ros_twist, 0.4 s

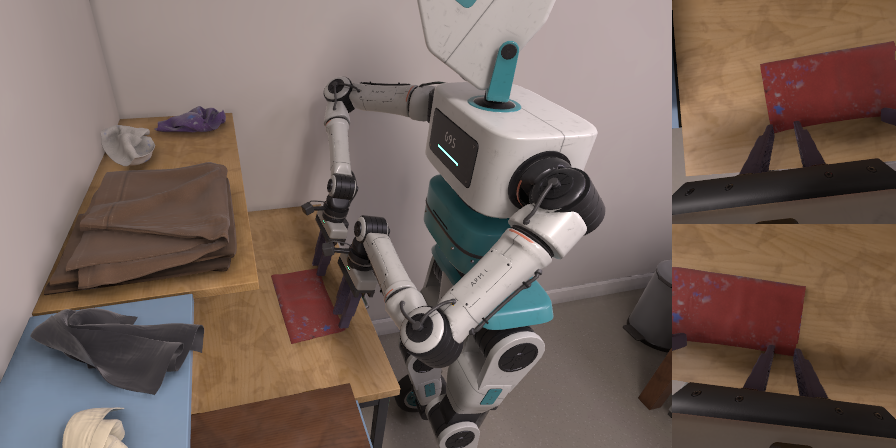R 381 -196 788, 23 2 -97, 10 -99 0, 36. L 359 8 788, 23 2 -97, 10 -99 0, 37. Base. Camera 546 756 1575, -18 -81 -55, -98 20 3

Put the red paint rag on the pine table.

right_twist: {linear: {x: 0.015, y: 0.006, z: -0.029}, angular: {x: -0.04, y: 0.29, z: 0.00}}
right_gripper: {position: 0.036}
left_twist: {linear: {x: 0.015, y: -0.001, z: -0.029}, angular: {x: -0.03, y: 0.30, z: 0.00}}
left_gripper: {position: 0.037}
cmd_vel: {linear: {x: 0.000, y: 0.000}, angular: {z: 0.000}}
